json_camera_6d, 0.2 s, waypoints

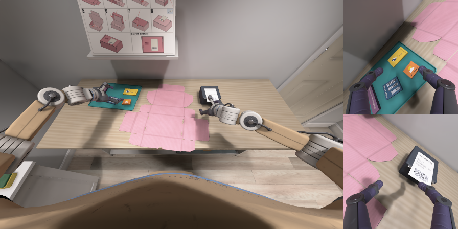R 218 -50 694, -6 -23 97, 85 -52 -6, 79, tips 0 -49 147, 0 47 147. L -338 -128 700, 29 -21 93, 66 75 -3, 80, tips 0 48 147, 0 -48 147. Base. Head 0 56. Camera 1471, 0 -56 -83
{"right": {"position": [0.218, -0.050, 0.694], "rotation": [-0.519, -0.825, -0.226, 0.852, -0.519, -0.064], "gripper": 0.079, "thumb": [0.000, -0.049, 0.147], "index": [0.000, 0.047, 0.147]}, "left": {"position": [-0.338, -0.128, 0.700], "rotation": [0.693, -0.624, -0.360, 0.659, 0.751, -0.034], "gripper": 0.080, "thumb": [0.000, 0.048, 0.147], "index": [0.000, -0.048, 0.147]}, "base": [0.000, 0.000, 0.000], "head": [0.002, 0.978]}

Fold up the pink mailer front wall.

{"right": {"position": [0.219, -0.050, 0.694], "rotation": [-0.518, -0.825, -0.227, 0.853, -0.518, -0.063], "gripper": 0.080, "thumb": [0.000, -0.049, 0.147], "index": [0.000, 0.048, 0.147]}, "left": {"position": [-0.287, -0.108, 0.722], "rotation": [0.654, -0.687, -0.317, 0.715, 0.698, -0.040], "gripper": 0.080, "thumb": [0.000, 0.048, 0.147], "index": [0.000, -0.048, 0.147]}, "base": [0.000, 0.000, 0.000], "head": [0.003, 0.978]}
